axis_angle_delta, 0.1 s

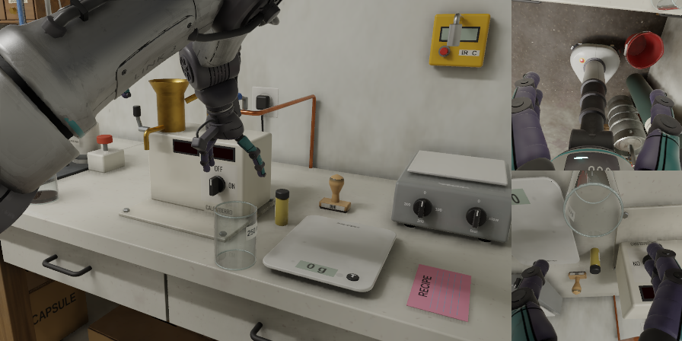R 435 -143 978, 38 1 -93, -4 100 -1, 78, tips 0 -45 96, 8 44 97, -8 44 97. L 326 9 1097, 0 0 -100, 0 -100 0, 83, tips 0 50 96, 8 -49 97, -8 -49 97. Camera -114 -459 1169, 85 43 -29, 46 -89 1

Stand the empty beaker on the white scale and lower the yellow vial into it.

right position: -0.1 -0.1 -1.9; index: 0.0 0.0 0.0; middle: 0.0 0.0 0.0
left position: -0.1 -0.1 -1.9
